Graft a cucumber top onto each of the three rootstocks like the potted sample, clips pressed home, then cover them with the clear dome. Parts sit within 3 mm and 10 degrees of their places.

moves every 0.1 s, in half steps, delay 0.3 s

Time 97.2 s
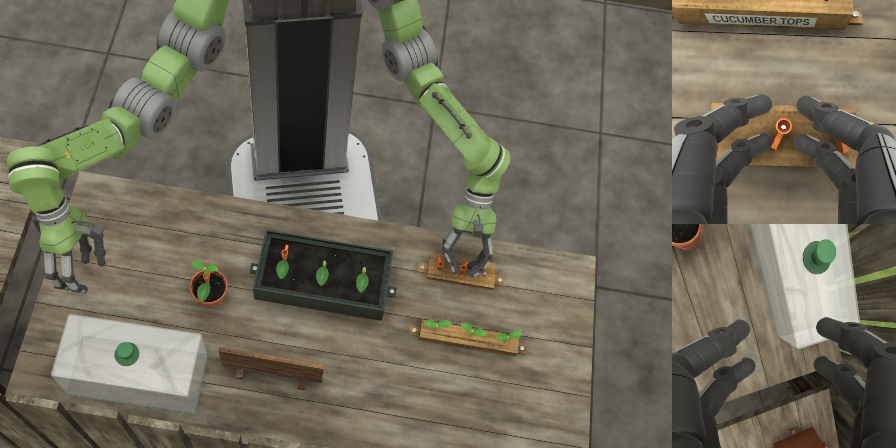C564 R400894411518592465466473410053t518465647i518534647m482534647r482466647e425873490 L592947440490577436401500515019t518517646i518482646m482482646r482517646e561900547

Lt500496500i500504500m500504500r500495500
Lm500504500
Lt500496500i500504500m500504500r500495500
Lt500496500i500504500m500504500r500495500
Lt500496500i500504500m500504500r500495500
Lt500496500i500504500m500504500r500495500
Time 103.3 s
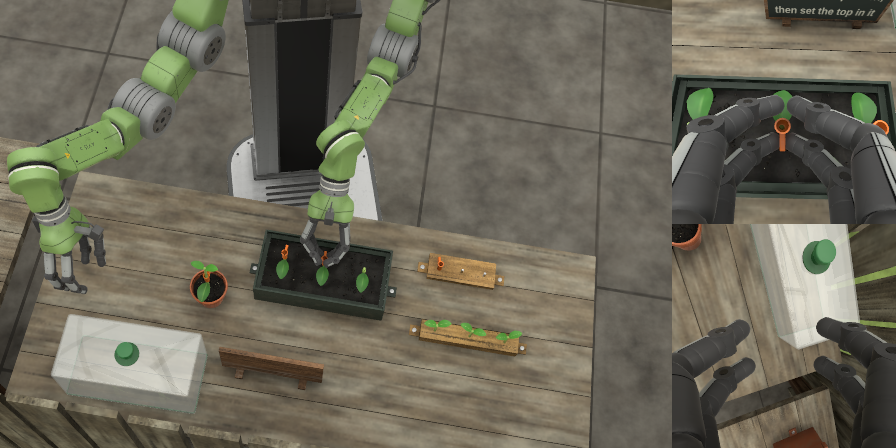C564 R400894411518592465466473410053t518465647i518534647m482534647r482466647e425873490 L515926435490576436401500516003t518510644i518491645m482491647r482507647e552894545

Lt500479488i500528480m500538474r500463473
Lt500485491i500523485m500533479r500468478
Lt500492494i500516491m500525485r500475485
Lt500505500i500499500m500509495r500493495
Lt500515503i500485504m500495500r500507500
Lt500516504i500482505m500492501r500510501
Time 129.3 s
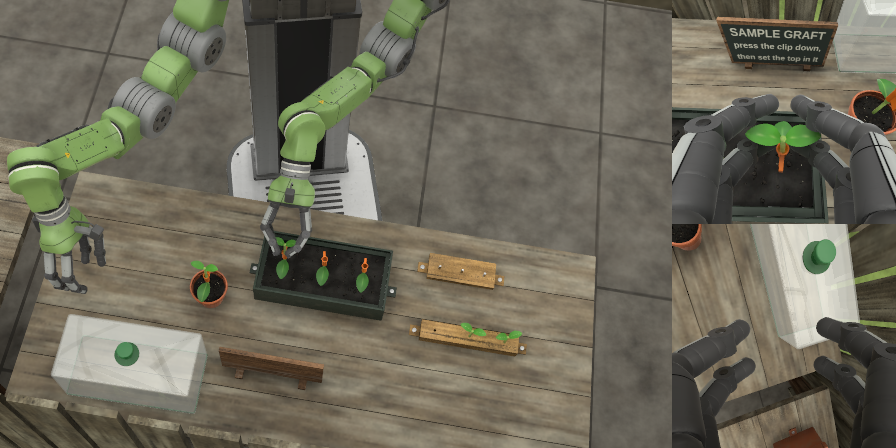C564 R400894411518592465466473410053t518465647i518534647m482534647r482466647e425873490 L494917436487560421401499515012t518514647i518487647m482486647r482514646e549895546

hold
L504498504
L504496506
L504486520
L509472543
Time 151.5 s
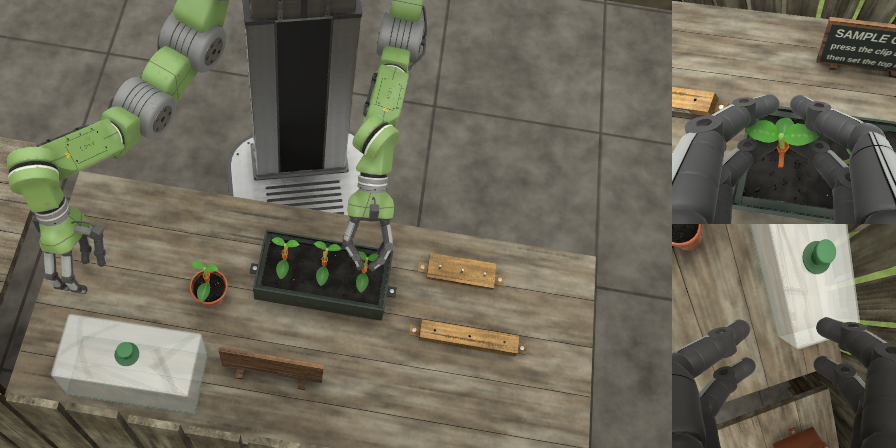C564 R400894411518592465466473410053t518465647i518534647m482534647r482466647e425873490 L536917429496564423400499505008t518512647i518488647m482488646r482512646e555892552

R478520500498458550500 Lt500508500i500492500
R474518500500454556500 L501494508
R472514500501452558500 L504482528
R472508498503452558500 L506466547
R470498498507454559500 L520456554
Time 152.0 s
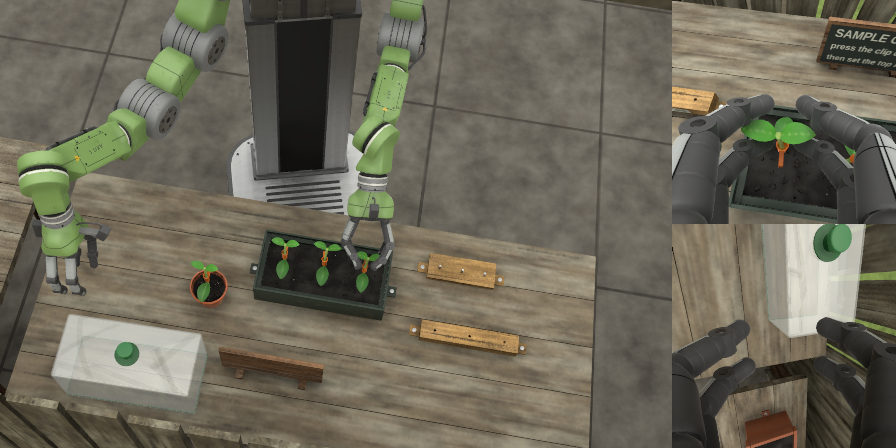C564 R397897411504594466491467406053t518465647i518534647m482534647r482466647e428875491 L536917430496564423400499505019t518518647i518483647m482482646r482518646e555892552

R470490500509454559500 L539454543502502500500
R472484498511456561500 L568468507504504500500
R474478494513458561500 L591482469506506498500
R477470490515458561500 L602490448506506498500
R479464490515460561500 L603492446506506498500
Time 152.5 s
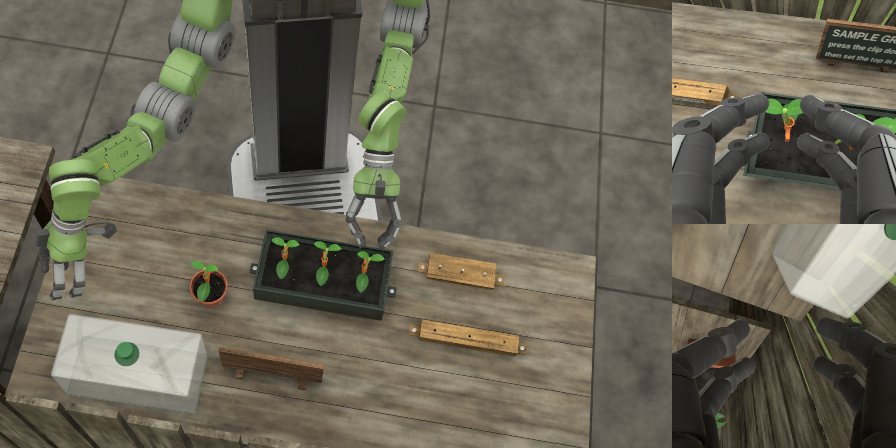C564 R388899410473590465541478412053t518465647i518534647m482534647r482466647e435880493 L539910438496564423400499505024t518520647i518480647m482480646r482520646e557889561

R481456492517462562500 L600492448506506498500
R482448495519464564500 L600490452506506498500
R489440493519468564500 L600490454506506498500
R495434492519470566500 L598490454504506496500
R501430488521470566500 L581492460504504498500
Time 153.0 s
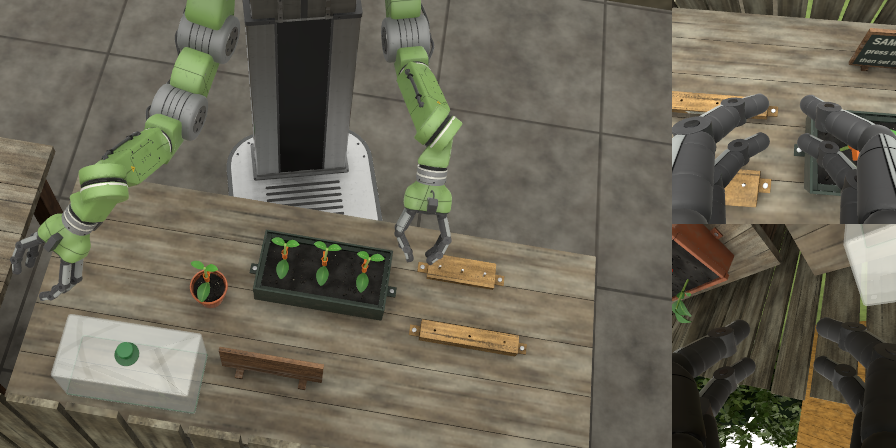C564 R380890407440568458574527438053t518465647i518534647m482534647r482466647e441885497 L565906428491568428401499511024t518520647i518480647m482480646r482520646e558887546

R507428487521472566500 L558494473504502498500
R513422487519476568500 L529496486
R519418487519476568500 L508496497
R525416488518478570500
R531420488517482566500 L500498504498500500500
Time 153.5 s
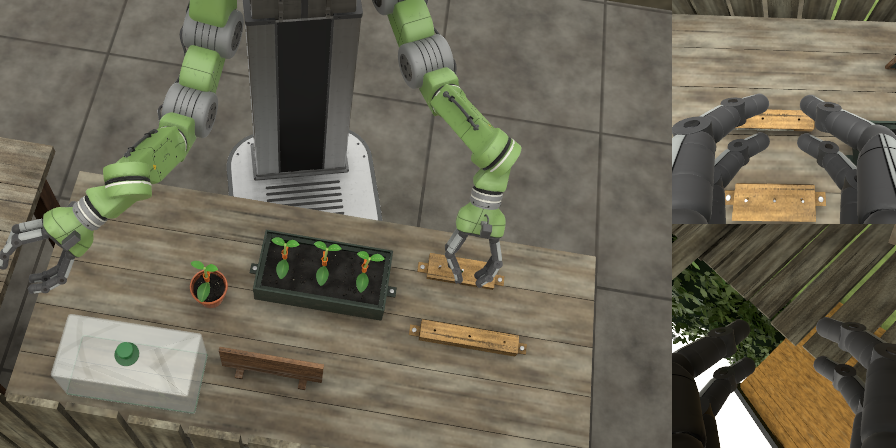C564 R378872403422535448556576468053t518465647i518534647m482534647r482466647e445888500 L587905417488572432401499516024t518520647i518480647m482480646r482520646e567882528

R523450494511488543500 L500498504
R510480499
hold
hold
hold
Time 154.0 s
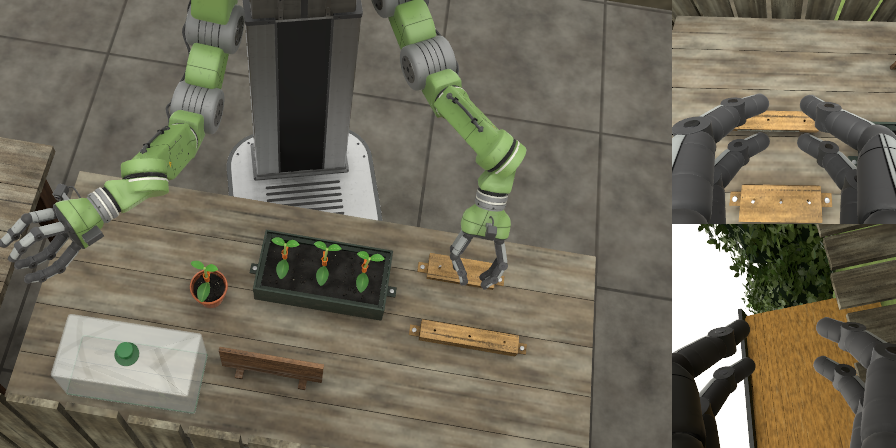C564 R384852399422501437510599488053t518465647i518534647m482534647r482466647e448891503 L588904416489572431401500516024t518520647i518480647m482480646r482520646e568881528

L500498502
R498498504
R498500504
R498500502
hold
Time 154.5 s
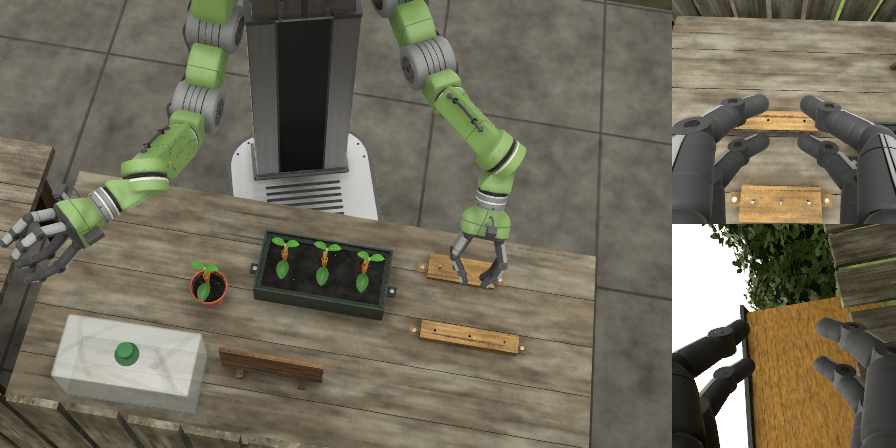C564 R385851399423500436509599488053t518465647i518534647m482534647r482466647e448891504 L588904416489572431401500516024t518520647i518480647m482480646r482520646e567881528

hold
hold
R524464496506494529500
R547428490511486559500
R565414487514484571500
R573416488512484573500
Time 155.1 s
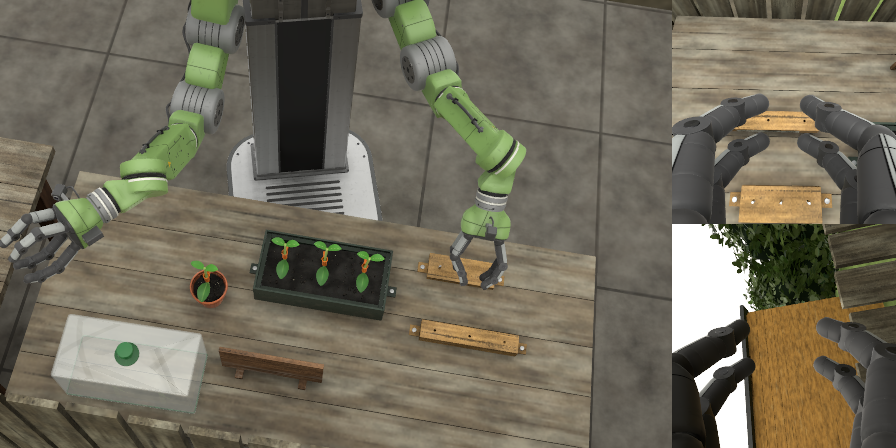C564 R384852399423500436509599488053t518465647i518534647m482534647r482466647e448891504 L588904416489572431401500516024t518520647i518480647m482480646r482520646e568881528

R583420489510484575500
R591426489510484575500
R599440488508482575500
R605448490506480575500
R611460493506478575500
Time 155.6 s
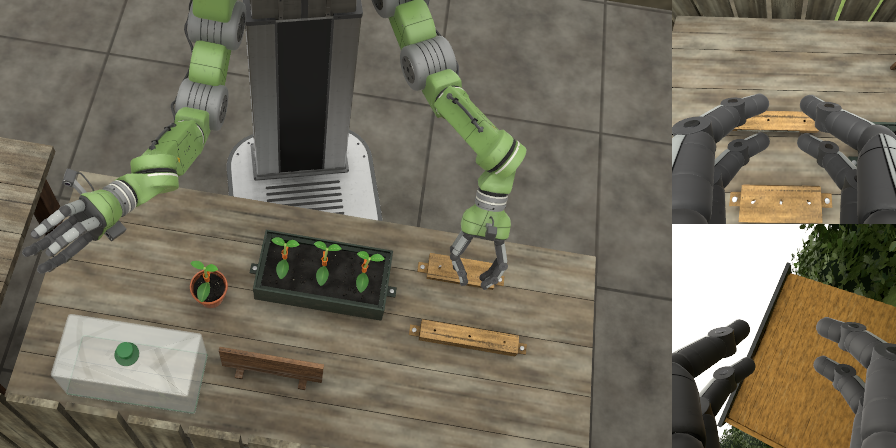C564 R401831395442466426453588496053t518465647i518534647m482534647r482466647e450892506 L588904416489572431401500516024t518520647i518480647m482480646r482520646e568881528

R615472495508478573500
R615490497508474571500
R616508499510470571500e502440522
R610534499516468570500e497472510 Le500500498
R598558498525466566500e494490500
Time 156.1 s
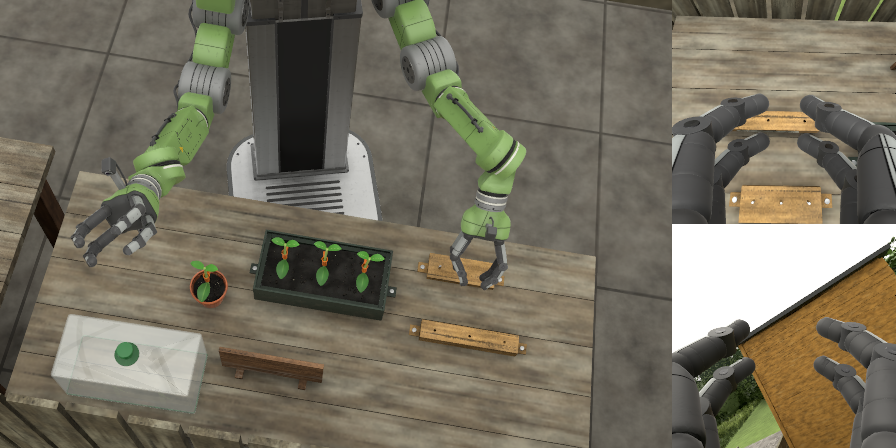C564 R430819392485447416409541490053t518465647i518534647m482534647r482466647e452883514 L588904416489572431401500516024t518520647i518480647m482480646r482520646e568881528

R578582500533466561500e488498495
R556600504542468558500
R525616512550472552500
R496624522559478545500
R464628529565488535500
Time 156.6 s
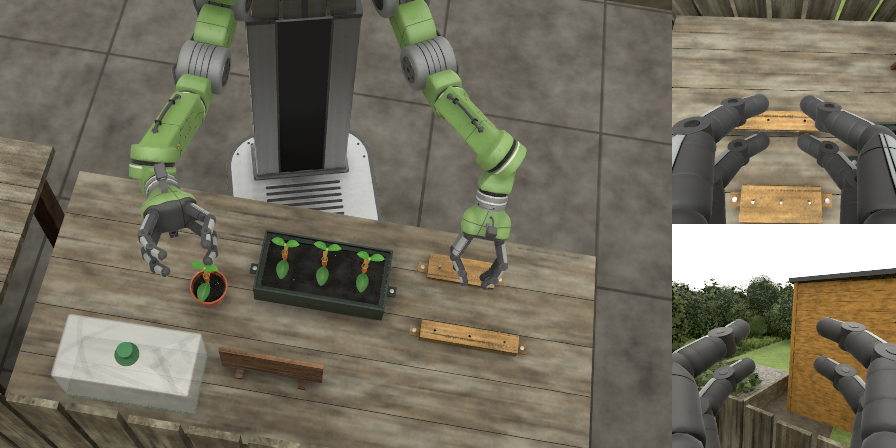C564 R458830391537468412407488465053t518465647i518534647m482534647r482466647e452876517 L588904416489572431401500516024t518520647i518480647m482480646r482520646e568882528

R437622535570500528500
R414612541570510522500
R398598546569520518500
R388586547567528515500
R387576537559532513500
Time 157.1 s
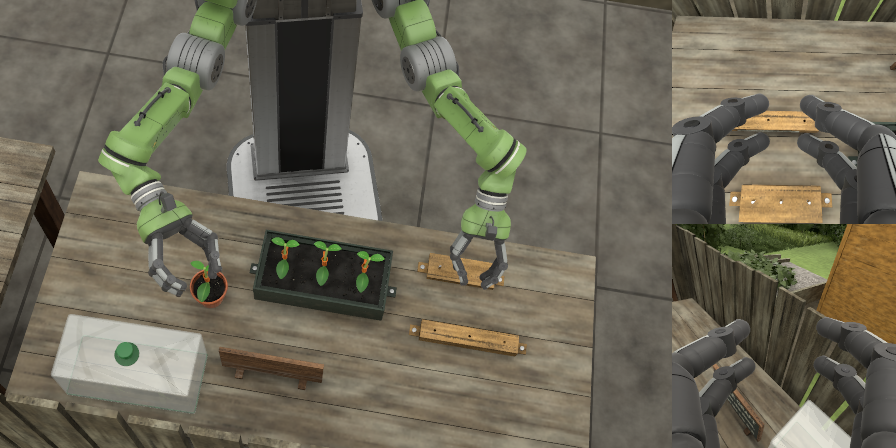C564 R455864397551530420420482442053t518465647i518534647m482534647r482466647e448869516 L588904416489572431401500516024t518520647i518480647m482480646r482520646e568882528

R414570491538518507500
R447568442516500503500
R467568409504490502500
R474564400500490502500
R477558406498490502500
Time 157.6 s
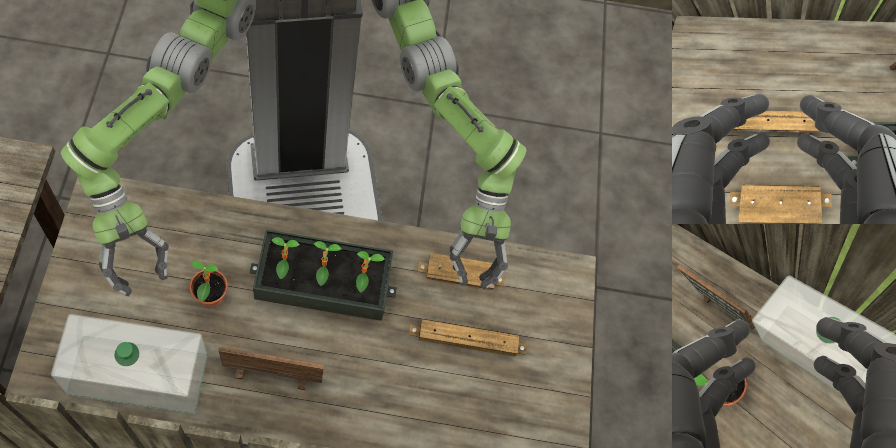C564 R428888404531573439411500455053t518465647i518534647m482534647r482466647e441864509 L588904416489572431401500516024t518520647i518480647m482480646r482520646e568882527

R482548420498492502500
R492528453496496502500
R499506484
hold
hold
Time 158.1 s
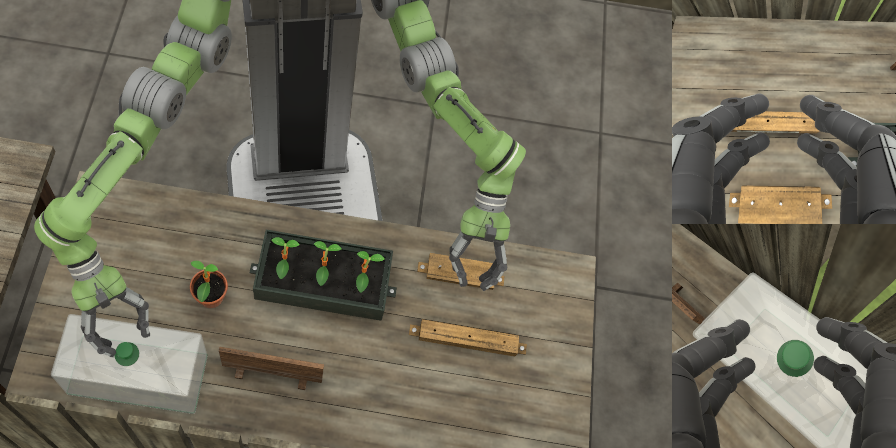C564 R421905381536575445415502447053t518465647i518534647m482534647r482466647e431859487 L588904416489572431401500516024t518520647i518480647m482480646r482520646e568882528

hold
Re499532492
R502498498
R504498496
Re499530490
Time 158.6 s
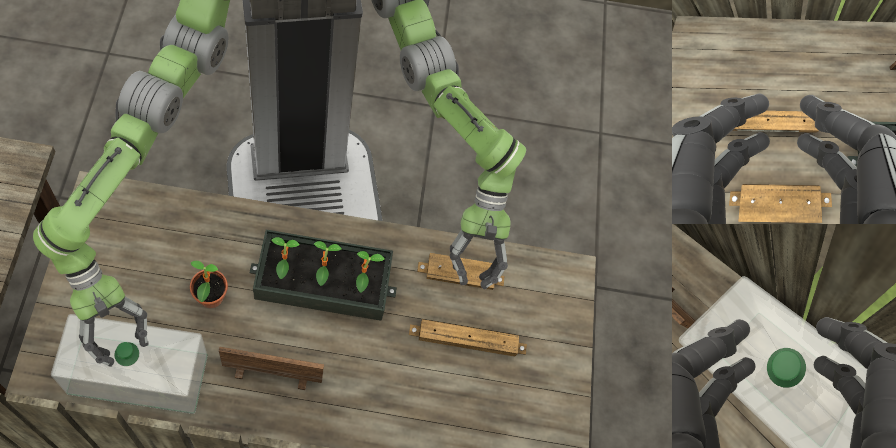C564 R420906379536574443415500447053t518465647i518534647m482534647r482466647e431859485 L588904416489572431401500516024t518520647i518480647m482480646r482520646e568882528

Re499530492
hold
R502498502
R502500502t500503500i500497500m500497500r500503500
R500514502500498500500t500509500i500491500m500491500r500509500e498512496 Le500498496
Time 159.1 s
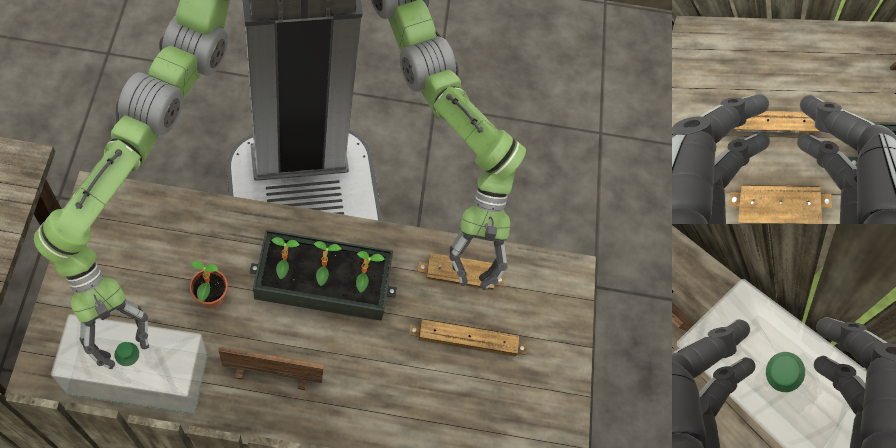C564 R421906378536574443415500447053t518465647i518534647m482534647r482466647e431859484 L588904416489572431401500516024t518520647i518480647m482480646r482520646e568882528

R498528504t500512500i500488500m500488500r500512500e496524496 Le500496498
R500534504t500513500i500487500m500487500r500513500
R500532504t500503499i500497499m500497499r500503499
R502526504t500507498i500489497m500489497r500511497
R502518504t500514495i500480492m500479492r500521492
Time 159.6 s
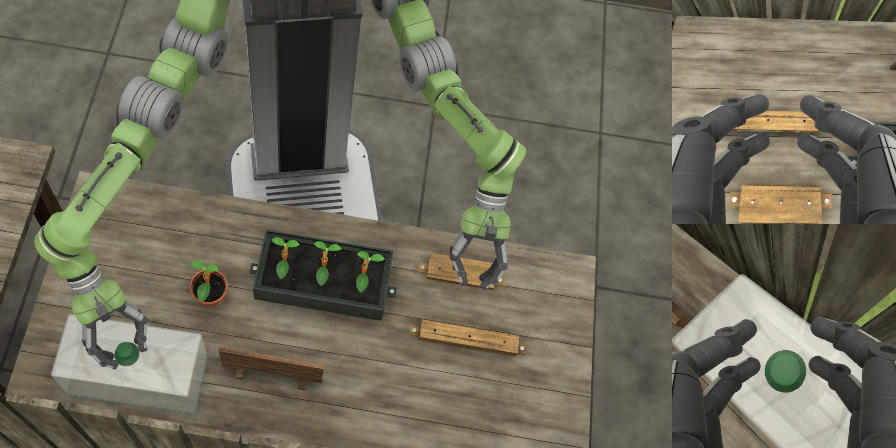C564 R421909378536574444416500446038t518473647i518527647m482527647r482473647e430862484 L588904416489572431401500516024t518520647i518480647m482480646r482520646e567882528

R502508502t500522491i500469486m500469486r500531486
Rt500518492m500469486r500531486
Rt500509495i500486493
Rt500503499i500496499m500478491r500522491
Rt500496502i500506503m500488496r500512496
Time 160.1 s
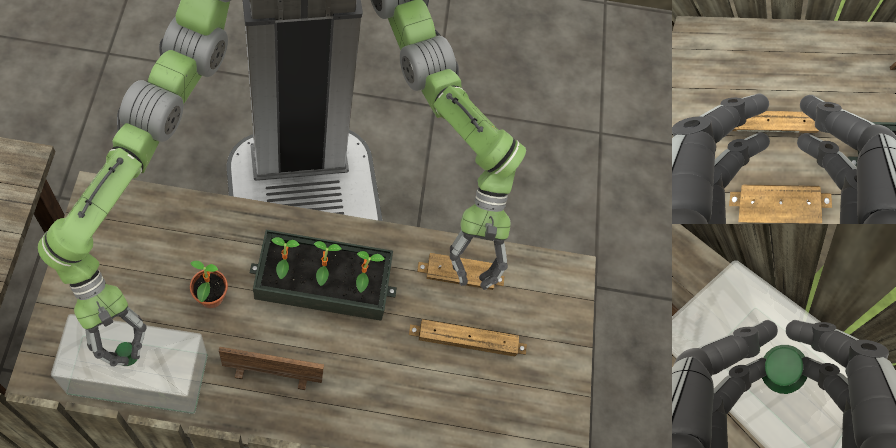C564 R420915378536574443416500446006t518488644i518510642m482519646r482481646e430865484 L588904416489572431401500516024t518520647i518480647m482480646r482520646e567881528

R502502504t500489504i500515506m500498500r500503500
R502500504
R502496502t500501499i500499499m500486495r500515495
R502490502t500514493i500481490m500473488r500527488
R502470502t500518492i500475487m500469485r500531485
R502446502i500482491
R502418504t500505498i500492497m500473488r500527488
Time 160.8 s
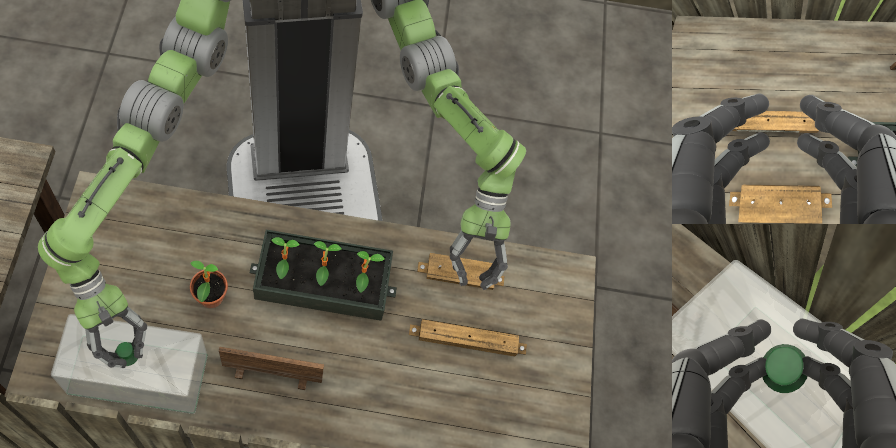C564 R420915378536574444416500446016t518483645i518515645m482520646r482480646e430865484 L588904416489572431401500516024t518520647i518480647m482480646r482520646e568881528

R502396504t500498500i500501501m500483493r500517493
R502382504t500491503i500511504m500493498r500507498
R504384504t500489503i500515505m500497499r500503499
R511386507t500495502i500508503m500492498r500508498e503450492
R525390514t500508497i500490496m500479492r500521492e506468494 Le500496496
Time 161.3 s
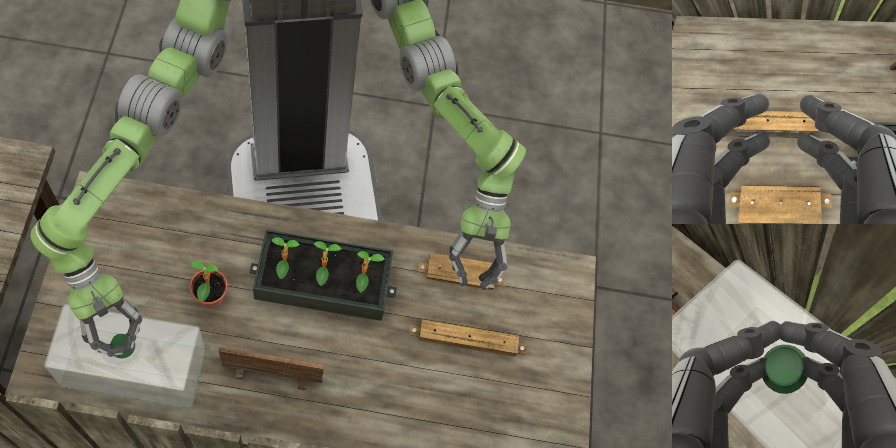C564 R421902378536574443416500446000t518492642i518503640m482519646r482481646e430859484 L588904416489572431401500516024t518520647i518480647m482480646r482520646e567881528

R548410530t500518493i500476488m500469485r500531485e521488510
R571432542t500516493r500531485e536502523
R588462551t500509496i500488493e545518534 Le500498498
R596482556t500502499i500497499m500478491r500522491
R600496556502500500500t500495502i500506503m500488496r500512496
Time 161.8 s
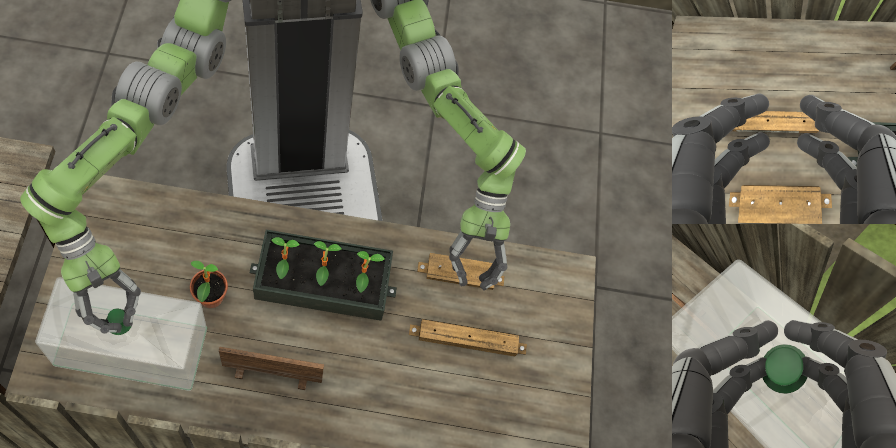C564 R424873380536574443416500446004t518488643i518508642m482519646r482481646e432849484 L588904416489572431401500516024t518520647i518480647m482480646r482520646e567881528

R600500556t500488504i500515505m500497499r500503499
R598504556i500514505m500497499r500503499
R598502556t500501500i500499500m500486495r500515495
R598502556t500515494i500481491m500474488r500527488e526508526 Le502508494
R598502556t500519492i500475487m500469485r500531485
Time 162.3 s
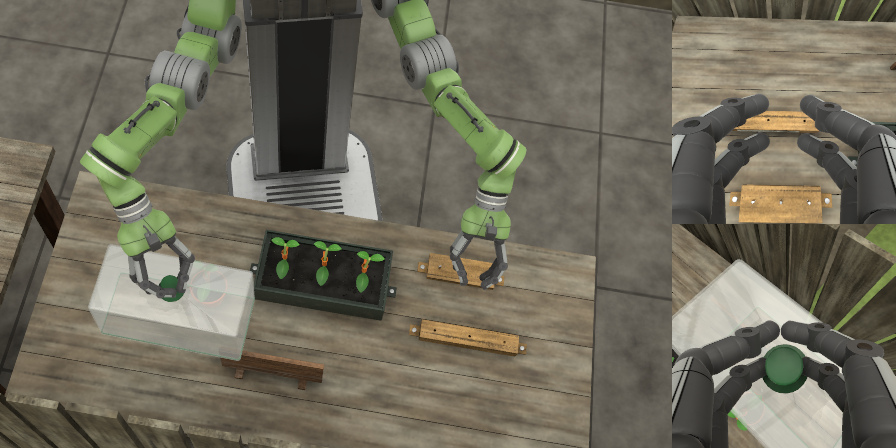C564 R449866395535574443415499447005t518487643i518508642m482519646r482480646e445856496 L588904416489572431401500516024t518520647i518480647m482480646r482520646e567881528

R598504558500500498500t500512494i500482490
R598504558t500505497i500492496m500473488r500526487
R598502556t500498500i500502501m500483493r500517493
R596502556t500491503i500511505m500493498r500507498
R596502556t500489504i500515506m500497500r500503499
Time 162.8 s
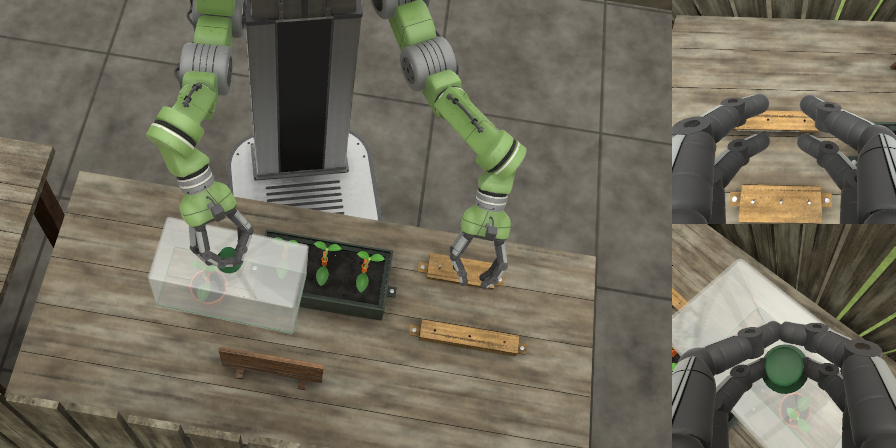C564 R472867407535574443415499447000t518492641i518503639m482519645r482481646e456864508 L588904416489572431401500516024t518520647i518480647m482480646r482520646e568882528

R596502556t500495502i500508503m500492498r500508497
R596502556500500500500t500508497i500490495m500479492r500521492
R588500553t500518492i500475487m500468484r500531485
R573498544i500478489m500469485
R552500532t500508496i500488494
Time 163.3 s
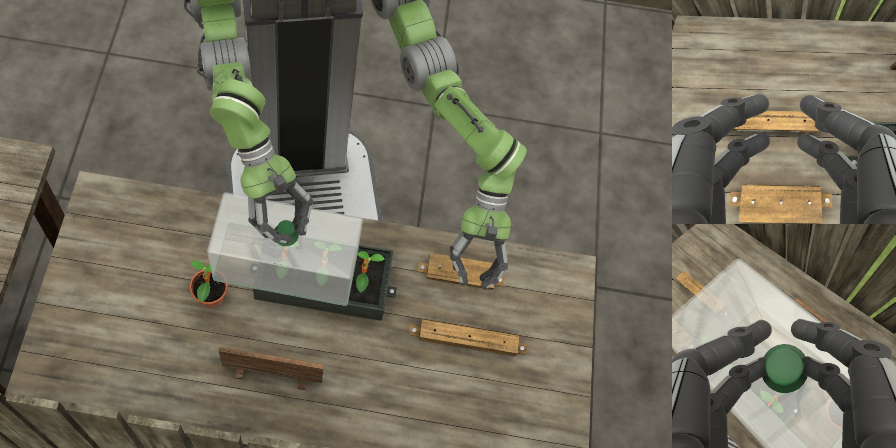C564 R500867423535574443415500447016t518482645i518515645m482520646r482480646e464870516 L588904416489572431401500516024t518520647i518480647m482480646r482520646e568882528

R527500518t500502499i500498499m500478491r500522491
R507498507t500495502i500507503m500488496r500512496
Rt500489504i500516506m500498499r500503499
R498498502
Rt500501500i500499500m500485495r500515495
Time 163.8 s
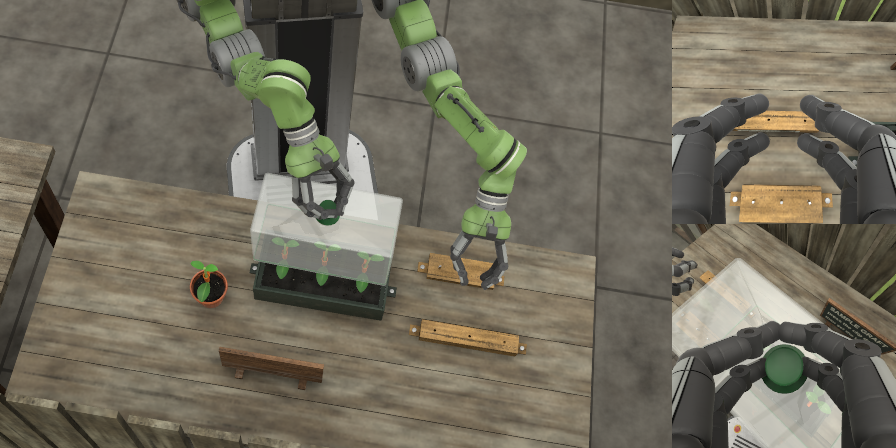C564 R517868433535574443415499447000t518492641i518503639m482518646r482481646e469872521 L589904416489572431401500516024t518520647i518480647m482480646r482520646e568882527

Rt500514494i500481491m500473488r500526488
R498498506t500518492i500474487m500469485r500531485
R495498508i500482490
Rt500504498i500494497m500475489r500525489
Rt500497501i500504502m500485494r500515494
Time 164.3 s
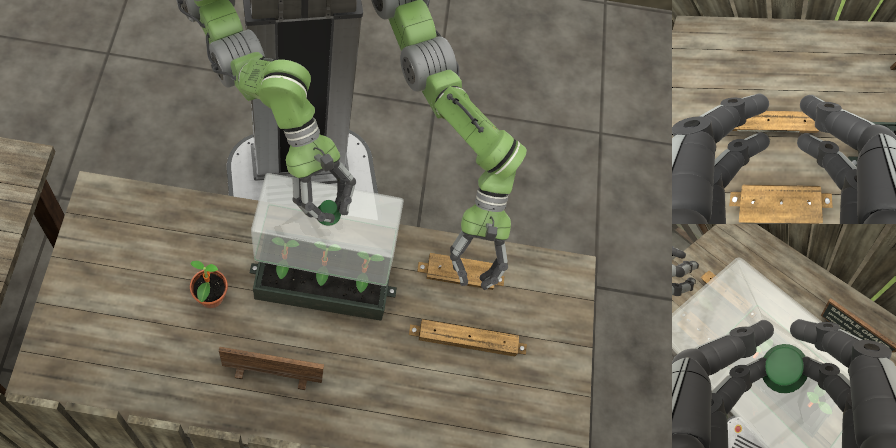C564 R517868433535574443415500447005t518488643i518509642m482519646r482481646e469872521 L589904416489572431401500516024t518520647i518480647m482480646r482520646e568882528

Rt500490504i500513506m500495499r500505499
Rt500489504i500515506m500497500r500503500
Rt500498501i500503501m500488496r500512496
Rt500512495i500485492m500476489r500524489
Rt500519491i500475487m500469484r500531484
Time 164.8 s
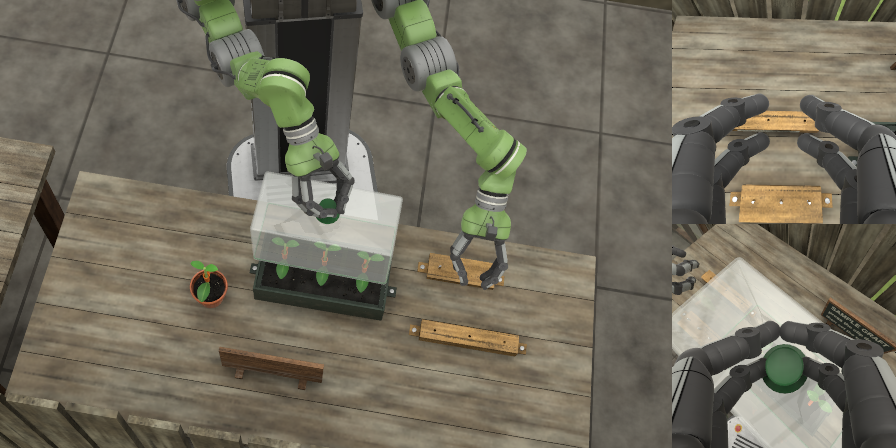C564 R516868433535574443415500447002t518488643i518507641m482519646r482481646e469872521 L589904416489572431401500516024t518520647i518480647m482480646r482520646e568882528

Rt500514493i500481490r500530485
Rt500506497i500491496m500473487r500527487
R498498502t500499500i500501501m500482493r500518493
R498504502t500492503i500510505m500492498r500508498e503508492 Le500498498
R498516500500496500500t500489504i500515506m500497500r500503500
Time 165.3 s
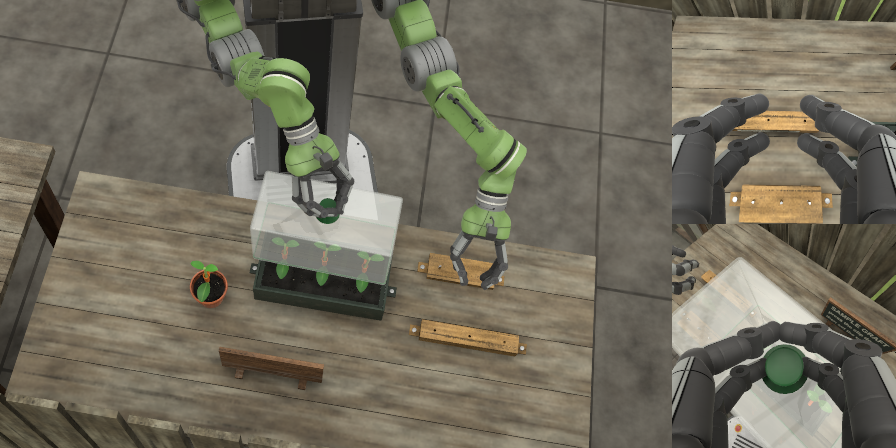C564 R516868433535574443415500447000t518492641i518503639m482518645r482481645e469872521 L589904416489572431401500516024t518520647i518480647m482480646r482520646e568882528

R498532500500492500500t500493503i500511504m500495499r500506499
R498550500t500506498i500493497m500482493r500518493
R498564502t500517492i500477488m500470485r500530485
R498570504t500517492i500476487m500469484r500531484
R498570504t500510495i500486492m500470485r500530485
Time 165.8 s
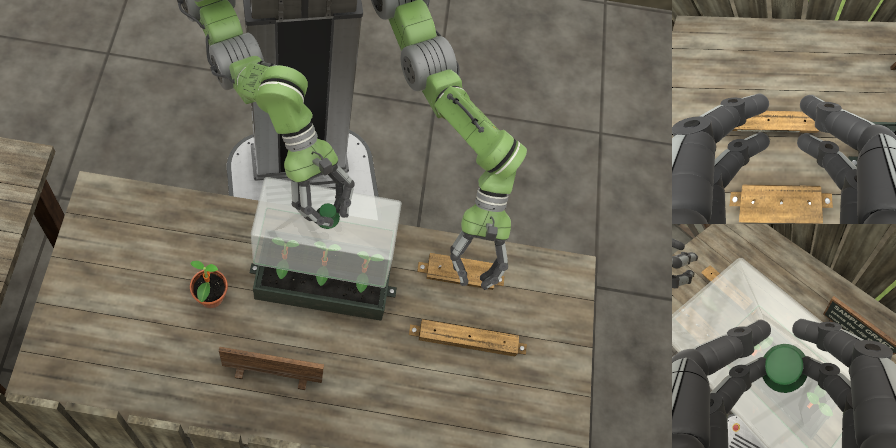C564 R516872433537574444417500444017t518482645i518515645m482520646r482480646e468875521 L589904416489572431401500516024t518520647i518480647m482480646r482520646e568882528

R500566504t500503499i500495498m500476490r500524490
R500556504498500504500t500496502i500504503m500486495r500514495
R502540504495500508500t500489504i500514506m500496499r500504499
R502530504493500507500i500514505m500497499r500503499
R502524504t500499500i500503500m500488496r500512496
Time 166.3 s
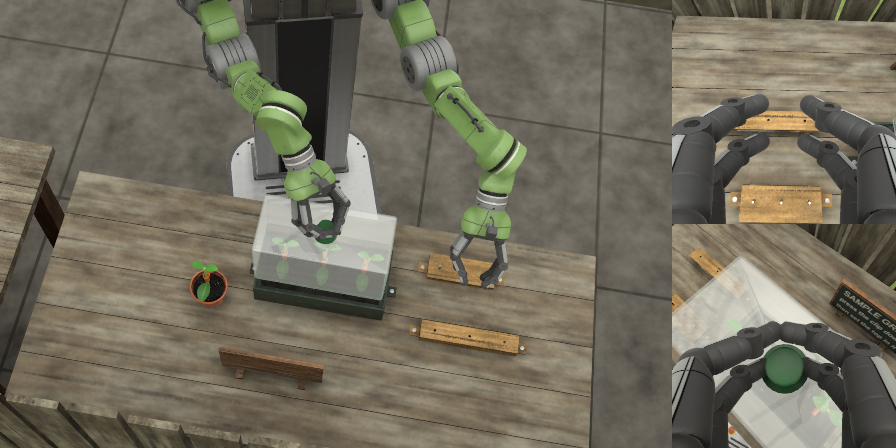C564 R516891433537574444417499444000t518492641i518503640m482519646r482481646e466884527 L589904416489572431401500516024t518520647i518480647m482480646r482520646e568882528

R501520508t500512495i500484492m500476490r500524490
R503510514t500518492i500475487m500469485r500531485
R509504519i500481490
R513500513t500507497i500491495m500472486r500528486
R511500507t500500501i500500501m500481492r500519492
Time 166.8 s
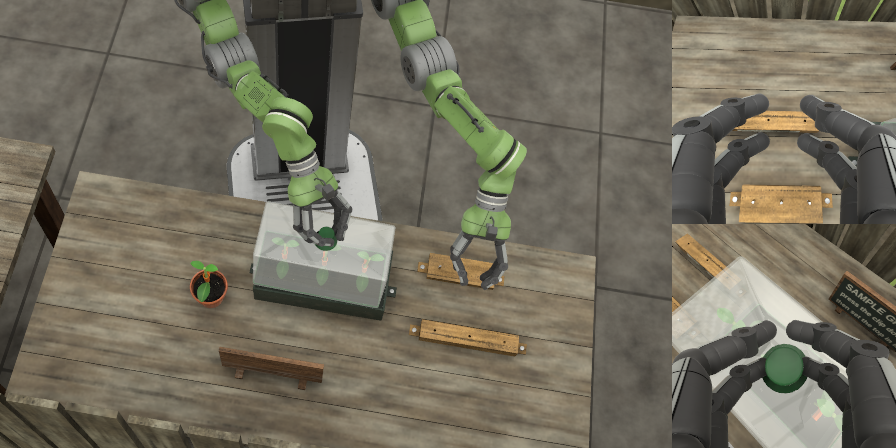C564 R517898434534574442417494444000t518490642i518505640m482519646r482481646e464888531 L589904416489572431401500516024t518520647i518480647m482480646r482520646e568882528

R504504500502500498500t500493503i500510504m500491497r500509497
R498508498504500496500t500489504i500515506m500497500r500501500
R491510493504500494500t500492502i500511504m500494499r500504499
R487508493502500494500t500505497i500493497m500482493r500518493
R487508493502500494500t500517492i500477488m500470486r500529486
